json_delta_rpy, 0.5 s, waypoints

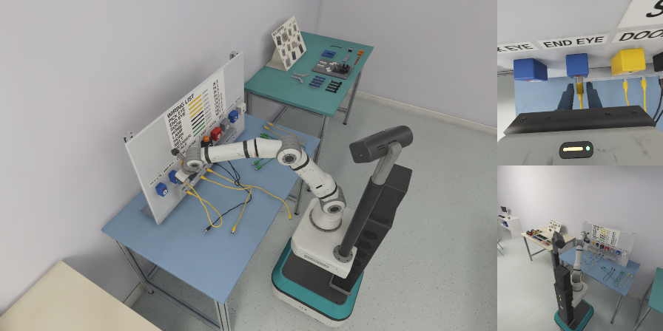R 691 310 215, 48 0 -88, 0 -100 0, 24. Base. Camera -20 948 1254, 34 -60 -72, -87 -49 0

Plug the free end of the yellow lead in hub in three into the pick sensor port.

{"arm": {"position": {"x": -21.8, "y": 0.8, "z": 16.6}, "rotation": {"roll": -0.3, "pitch": 0.5, "yaw": 1.2}, "grip": 0.25}, "base": {"forward": -0.1, "left": 0.0, "turn_left": 0.0}}
